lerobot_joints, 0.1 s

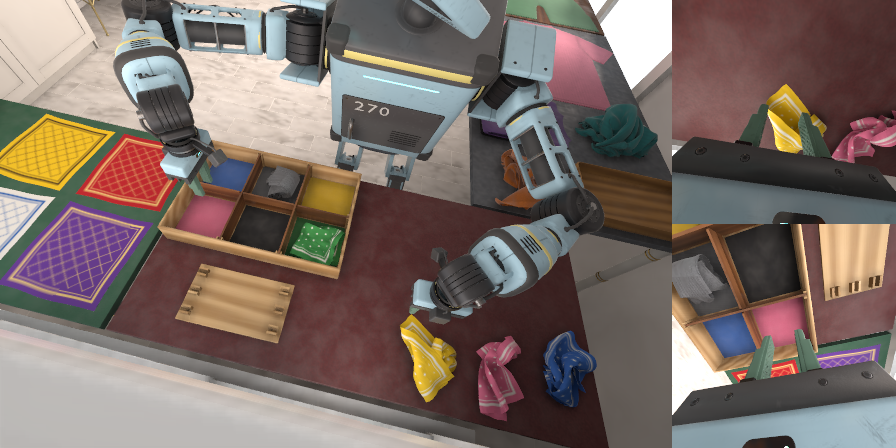R joints 126 75 -99 115 95 -92 -49, 418 -390 213, 0 1 -100, 100 -1 0, 30. L joints 94 31 -74 86 74 -95 53, 549 176 108, -1 0 -100, -2 100 0, 43. Torso joints 447. Base. Camera 785 -43 793, -51 -4 -86, -22 97 9
{"right_j1.pos": 125.9, "right_j2.pos": 75.1, "right_j3.pos": -99.3, "right_j4.pos": 115.2, "right_j5.pos": 95.3, "right_j6.pos": -92.0, "right_j7.pos": -49.5, "right_grip.pos": 27, "left_j1.pos": 93.6, "left_j2.pos": 31.0, "left_j3.pos": -73.9, "left_j4.pos": 85.7, "left_j5.pos": 74.2, "left_j6.pos": -95.3, "left_j7.pos": 52.7, "left_grip.pos": 39, "t1.pos": 446.7, "forward.pos": 0.0, "left.pos": 0.0, "turn_left.pos": 0.0}

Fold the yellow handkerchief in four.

{"right_j1.pos": 125.9, "right_j2.pos": 75.1, "right_j3.pos": -99.3, "right_j4.pos": 115.2, "right_j5.pos": 95.3, "right_j6.pos": -92.0, "right_j7.pos": -49.5, "right_grip.pos": 27, "left_j1.pos": 92.9, "left_j2.pos": 31.0, "left_j3.pos": -73.4, "left_j4.pos": 84.7, "left_j5.pos": 73.3, "left_j6.pos": -95.0, "left_j7.pos": 57.8, "left_grip.pos": 39, "t1.pos": 446.7, "forward.pos": 0.0, "left.pos": 0.0, "turn_left.pos": 0.0}
